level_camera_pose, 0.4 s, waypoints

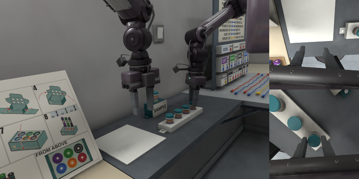R 238 269 800, -10 99 -1, -7 0 100, 34. L 11 193 546, 0 100 0, 80 0 60, 45. Base. Camera 324, -2 23 97, 100 9 0
R560567450490599499493500600034 L503548386500600500580500560045 B500500500

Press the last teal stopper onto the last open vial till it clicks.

R560565450489599500493500600050
